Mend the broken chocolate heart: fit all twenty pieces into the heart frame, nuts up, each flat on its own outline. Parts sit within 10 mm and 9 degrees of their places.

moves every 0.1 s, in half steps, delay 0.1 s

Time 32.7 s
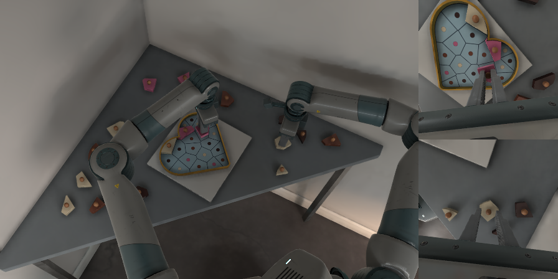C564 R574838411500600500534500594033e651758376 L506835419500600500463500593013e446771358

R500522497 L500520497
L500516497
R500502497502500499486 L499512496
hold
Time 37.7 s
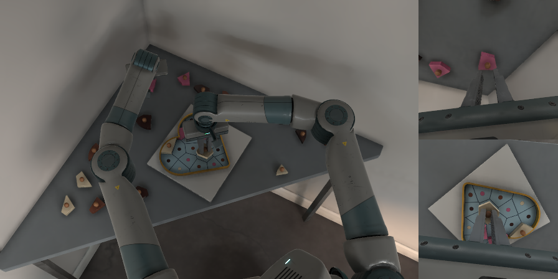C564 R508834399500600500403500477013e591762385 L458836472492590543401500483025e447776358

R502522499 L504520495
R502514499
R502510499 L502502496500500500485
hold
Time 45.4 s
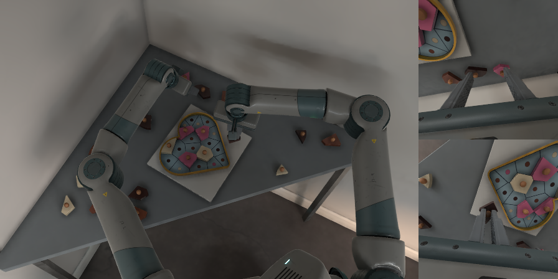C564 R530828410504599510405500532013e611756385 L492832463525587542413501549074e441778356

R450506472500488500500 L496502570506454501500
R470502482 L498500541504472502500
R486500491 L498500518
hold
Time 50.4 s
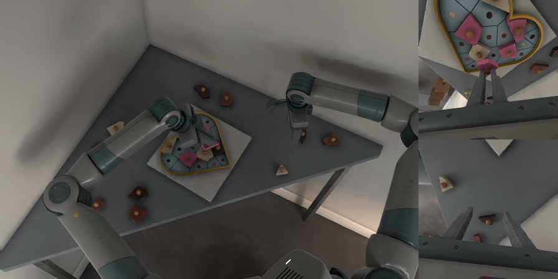C564 R583832416510599500499500600074e649756377 L514827402551586509484499599013e418781340

R552508507500530500500 L521506433497532500500e504512502
R532504504499520498500 L513506456499520498500e504510502
L506502478500510500500
hold
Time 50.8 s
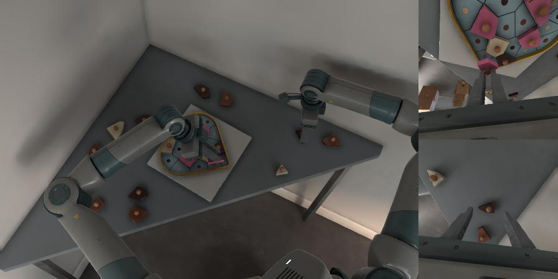C564 R592834418510599498517500599074e656758373 L518828391551586499502500600013e417783339

R502498499 L501498494500502500500
hold
L500498497
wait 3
R498498497
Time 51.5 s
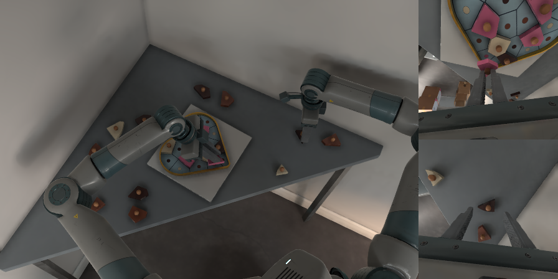C564 R592834418510599498518500598074e656758373 L518829391551586498504500600013e417783339

hold
R498498497
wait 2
R500512497501500502460 L499512498
R500526497501500502460 L500526500
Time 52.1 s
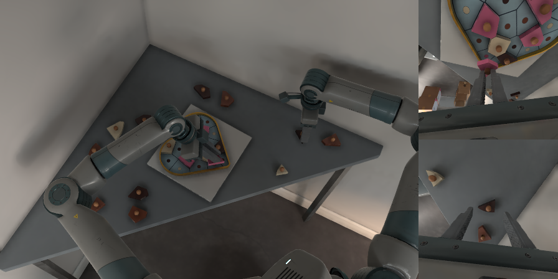C564 R592834418510599498518500598074e656758373 L518829391551586498504500600013e417783339

R500538497500500500466 L500536500
R499538498 L502534499
R499530498 L500528497
R500520497 L499524496
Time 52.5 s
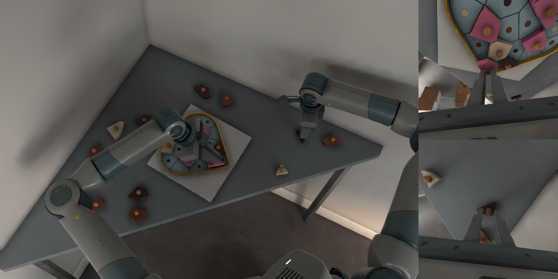C564 R592839418510599498518500598025e656760374 L518834391552586498504500600013e418786339

L499516496
R500504497503500500485 L499510498
hold
R500500497500500500500 L500502500500500500512
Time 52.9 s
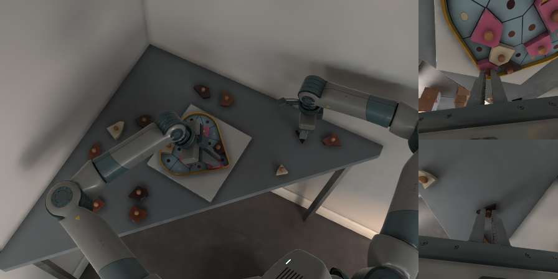C564 R592842418510599498518500598013e656762374 L518837391552586498504500600013e417788338

hold
R500500500500500500496
hold
R499498498 L500496497
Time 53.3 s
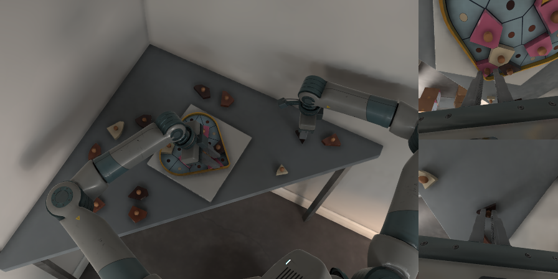C564 R592842418510599498518500598013e656762374 L518838391552586498504500600025e418788338

R500486497 L500480497
R499470498 L499464498
R494454499500496500500 L494462499501496502500
R484446499500490500500 L487470502501492502500
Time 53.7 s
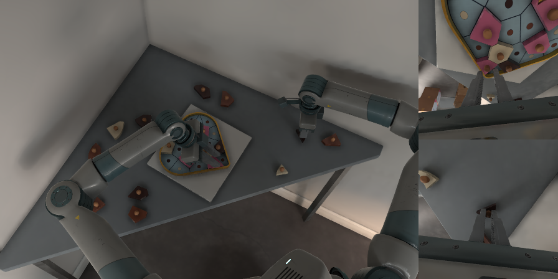C564 R592839418510599498518500598013e657761374 L518834391552586498503500600025e418787338

R465448503500476500500 L470482509501482504500
R443454507500462500500 L448490517500470507540
R417462511500444500500 L424494528498456511540
R393472513502428499500e410482535 L404496535498444514534e461470466
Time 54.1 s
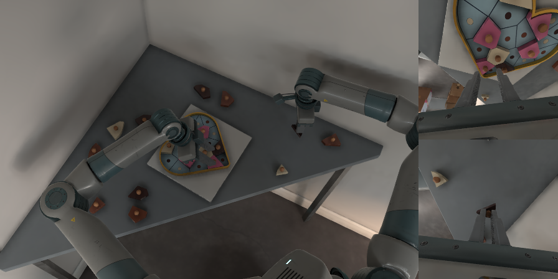C564 R585831419510599500502500600013e653757375 L512832393549587504491500600055e415784337

R376480516502416499500 L389498541496434515500
R365488518502410499500 L380498542494428516500
R364494519500406500500 L377498544492426516500
R362498521500406500500 L375498546490426517500
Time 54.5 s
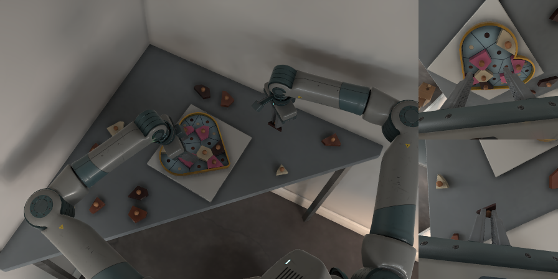C564 R565828422510599505455500590013e637755381 L493831400536591518455500589074e408779330

R362498521501404502500 L376498547489426515500
R361498519501404502500 L378498546488426514500e494472495
R362498518501404502500e379512511 L377498544487426512500e503476500
R362498518501404502500 L377496544485426511500e506480508
